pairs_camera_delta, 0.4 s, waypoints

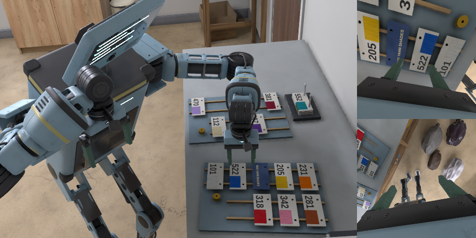R -178 83 1134, 9 80 59, -71 47 -52, 110. L 217 144 1487, 10 80 59, -99 2 13, 66. Base. Camera 1088, -9 -80 -59

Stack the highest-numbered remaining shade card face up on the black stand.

R: position x=+0 y=+0 z=+0 | L: position x=-16 y=+17 z=-13 rotation rx=-0.2 ry=+0.0 rz=+0.2 | base forward=+0 left=+0 turn_left=-0.1
